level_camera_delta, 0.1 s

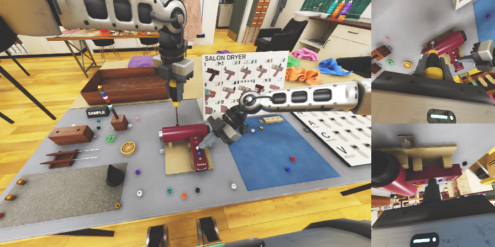R 63 381 248, -65 71 -26, 38 0 -92, 0. L -36 247 362, 0 100 1, 83 0 -55, 29. Base. Head -8 47. Camera 455, 0 73 68, 100 0 0

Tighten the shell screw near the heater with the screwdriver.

R499503499500500500500 L497504501499561500491 B500500500
